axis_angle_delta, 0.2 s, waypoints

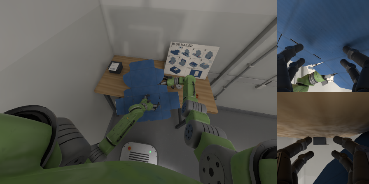R 680 -90 930, 23 87 -43, -97 26 0, 44, tips 18 -30 147, 18 30 146, -18 27 146, -18 -29 146. L 480 -55 900, 68 -44 -58, 58 81 8, 84, tips 17 50 145, 18 -50 147, -18 -50 147, -18 50 147. Base. Head 8 56. Camera 97 10 1581, 56 8 -83, 14 -99 0

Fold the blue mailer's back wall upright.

right position: -0.6 0.4 -0.3; rotation: -0.79 0.14 0.60 5.9; gripper: 4.4; thumb: 0.0 0.0 -0.1; index: 0.0 0.0 0.0; middle: 0.0 0.4 0.0; ring: 0.0 0.0 0.0
left position: 0.3 -0.1 -1.7; rotation: -0.47 0.85 -0.21 7.1; thumb: 0.2 0.0 0.2; index: 0.0 0.0 0.0; middle: 0.0 0.0 0.0; ring: 0.0 0.0 0.0
base: 0.0 0.0 0.0
